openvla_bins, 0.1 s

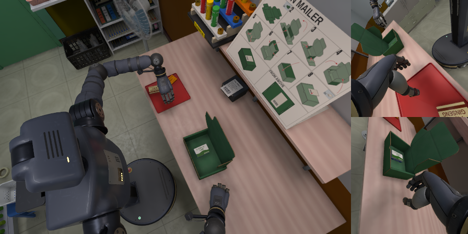R 190 365 873, 25 35 90, 17 -93 32, 29, tips 14 25 125, 21 69 125, 4 69 126, -13 70 122, -27 73 109. L -67 -126 1124, 8 40 91, -31 -86 41, 78, tips 15 0 125, 21 -93 126, 4 -93 125, -13 -94 122, -28 -95 107. Base. Camera 1926, -7 -40 -91

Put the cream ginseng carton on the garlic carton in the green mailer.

128 128 128 128 128 128 79 128 128 128 128 128 128 128 128 128 128 128 128 128 128 128 115 111 139 129 131 132 207 128 128 128 128 128 128 128 128 128 128 128 128 128 128 128 128 128 128
